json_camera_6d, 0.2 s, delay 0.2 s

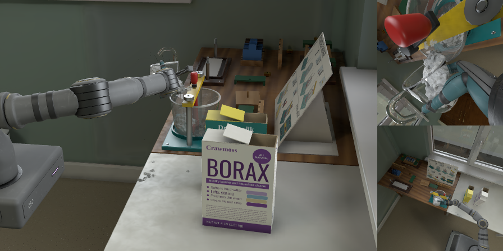R -81 -153 1811, -18 -60 78, 2 79 61, 81, tips 12 -11 103, 17 84 105, 2 81 106. Base. Camera 821, -1 -91 -42
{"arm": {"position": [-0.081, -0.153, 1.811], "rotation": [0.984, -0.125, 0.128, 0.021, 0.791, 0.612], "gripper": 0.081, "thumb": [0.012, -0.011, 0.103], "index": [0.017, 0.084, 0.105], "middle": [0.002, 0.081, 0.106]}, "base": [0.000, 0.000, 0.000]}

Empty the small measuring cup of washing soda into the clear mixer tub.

{"arm": {"position": [-0.070, -0.159, 1.806], "rotation": [0.972, 0.074, 0.223, -0.203, 0.748, 0.632], "gripper": 0.066, "thumb": [0.014, 0.034, 0.105], "index": [0.017, 0.055, 0.106], "middle": [0.003, 0.057, 0.102]}, "base": [0.000, 0.000, 0.000]}
